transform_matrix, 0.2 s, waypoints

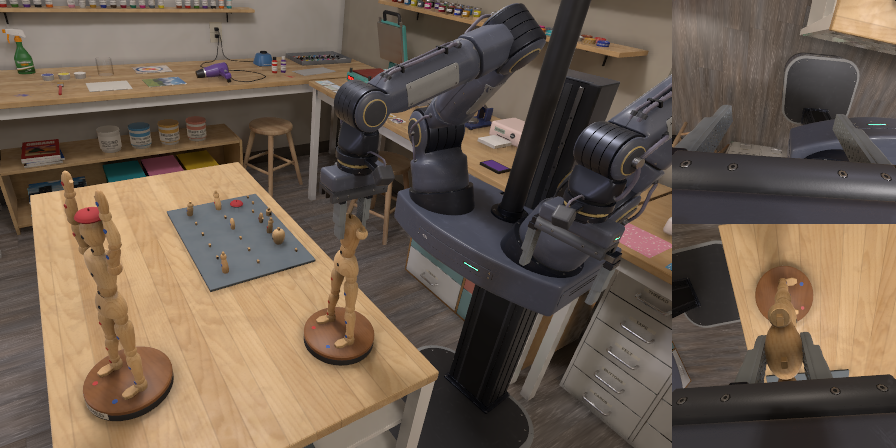R 460 -26 275, 0 1 -100, 99 -11 0, 34. L 240 256 265, 0 0 -100, 0 -100 0, 110. Base. Camera 923 499 707, -54 -66 -52, -80 60 7
right matrix: 0.109 0.994 -0.003 0.460 0.994 -0.109 0.008 -0.026 0.008 -0.003 -1.000 0.275; gripper: 0.034
left matrix: 1.000 0.000 -0.002 0.240 0.000 -1.000 -0.002 0.256 -0.002 0.002 -1.000 0.265; gripper: 0.110
base: 0.000 0.000 0.000

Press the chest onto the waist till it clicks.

right matrix: 0.109 0.994 -0.003 0.460 0.994 -0.109 0.007 -0.026 0.007 -0.004 -1.000 0.272; gripper: 0.002
left matrix: 1.000 0.000 -0.001 0.240 0.000 -1.000 -0.001 0.256 -0.001 0.001 -1.000 0.265
